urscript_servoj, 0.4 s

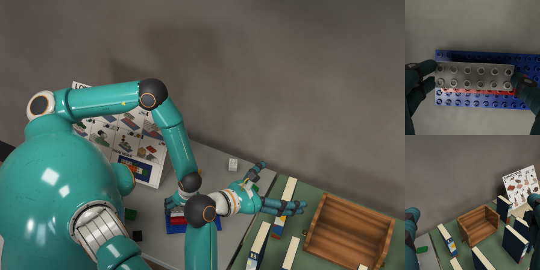R joints 27 74 44 135 -113 83 -52, 428 -381 536, 98 7 -21, 6 -100 -4, 126, tips 0 -75 146, 12 74 147, -12 74 147. L joints 134 0 -135 93 -53 42 64, 380 -7 57, 9 29 -95, 93 -37 -2, 89, tips 0 55 145, 12 -50 147, -12 -51 147. Torso joints 470. Base. Camera -168 -971 1439, 39 62 -68, 87 -48 6
servoj([0.4686, 1.2954, 0.7620, 2.3546, -1.9734, 1.4412, -0.9140]) # right
rq_move(0) # right
set_thumb([0.000, -0.075, 0.146]) # right
set_index([0.012, 0.074, 0.147]) # right
set_middle([-0.012, 0.074, 0.147]) # right
servoj([2.3385, -0.0017, -2.3616, 1.6212, -0.9202, 0.7364, 1.1132]) # left
rq_move(76) # left
set_thumb([0.000, 0.055, 0.145]) # left
set_index([0.012, -0.050, 0.147]) # left
set_middle([-0.012, -0.051, 0.147]) # left
set_torso([0.470])
set_base([0.000, 0.000, 0.0000])

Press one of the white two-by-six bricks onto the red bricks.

servoj([0.4686, 1.2952, 0.7600, 2.3528, -1.9746, 1.4392, -0.9154]) # right
servoj([2.3111, -0.0370, -2.3763, 1.5839, -0.9225, 0.7484, 1.1190]) # left
rq_move(105) # left
set_thumb([0.000, 0.016, 0.140]) # left
set_index([0.012, -0.017, 0.143]) # left
set_middle([-0.012, -0.020, 0.143]) # left
set_base([0.000, 0.000, 0.0001])
